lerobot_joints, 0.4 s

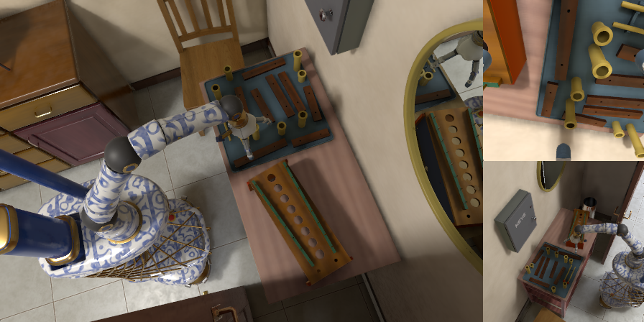R joints -14 34 0 77 -2 60 -59, 616 129 240, 16 1 -99, 29 96 6, 142, tips 0 -81 147, 70 40 147, -70 40 147. Torso joints 548. Base. Camera 568 -358 1400, -1 33 -94, 95 -29 -11
{"j1.pos": -13.9, "j2.pos": 33.6, "j3.pos": -0.2, "j4.pos": 77.0, "j5.pos": -1.6, "j6.pos": 60.4, "j7.pos": -58.7, "grip.pos": 100, "thumb_x.pos": 0.0, "thumb_y.pos": -80.8, "thumb_z.pos": 146.8, "index_x.pos": 69.9, "index_y.pos": 40.4, "index_z.pos": 146.8, "middle_x.pos": -70.0, "middle_y.pos": 40.4, "middle_z.pos": 146.8, "t1.pos": 547.6, "forward.pos": 0.0, "left.pos": 0.0, "turn_left.pos": 0.0}

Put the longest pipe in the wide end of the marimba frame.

{"j1.pos": -15.6, "j2.pos": 41.2, "j3.pos": -0.7, "j4.pos": 71.3, "j5.pos": -2.1, "j6.pos": 57.5, "j7.pos": -55.1, "grip.pos": 80, "thumb_x.pos": 0.0, "thumb_y.pos": -65.0, "thumb_z.pos": 146.9, "index_x.pos": 53.6, "index_y.pos": 31.2, "index_z.pos": 147.1, "middle_x.pos": -53.6, "middle_y.pos": 31.2, "middle_z.pos": 147.1, "t1.pos": 547.6, "forward.pos": 0.0, "left.pos": 0.0, "turn_left.pos": 0.0}
